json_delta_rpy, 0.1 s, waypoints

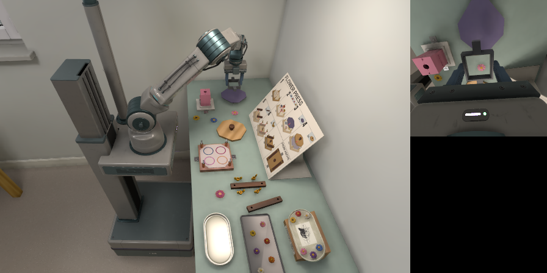R 463 378 146, 2 0 -100, 100 5 2, 64. Base. Camera 320 -739 891, -1 69 -72, 100 1 1

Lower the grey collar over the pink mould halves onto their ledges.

{"arm": {"position": {"x": -101.0, "y": -9.8, "z": 0.3}, "rotation": {"roll": 0.0, "pitch": 0.3, "yaw": 0.3}, "grip": 0.47}}
